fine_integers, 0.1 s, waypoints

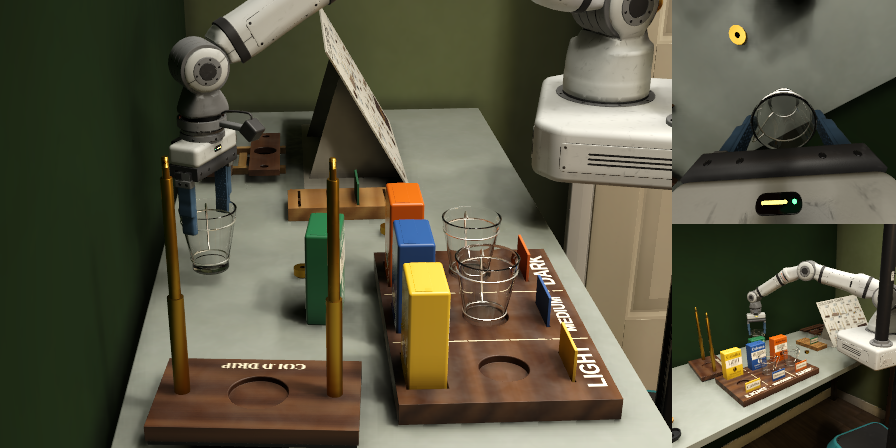R 621 463 105, 0 1 -100, 19 98 1, 83. Base. Camera 113 1782 685, 21 -90 -39, -97 -23 -1
62131,46321,10547,3063,31242,86,8339,0,0,0

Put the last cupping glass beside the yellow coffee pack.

61456,46274,16112,2983,31220,36,7779,-35,0,2
